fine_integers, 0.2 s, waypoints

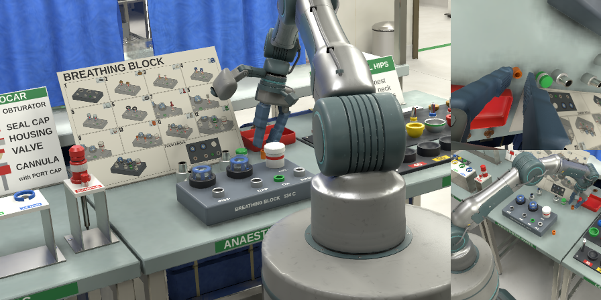R 715 -112 45, -3 29 -96, -10 95 29, 25. Base. Camera -941 559 673, 89 -31 -34, -35 -93 -6
71492,-11236,4542,1671,-30868,-4655,2543,0,0,0

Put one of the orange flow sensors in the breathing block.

71479,-11249,3996,1666,-30871,-4652,2543,-6,-4,-3
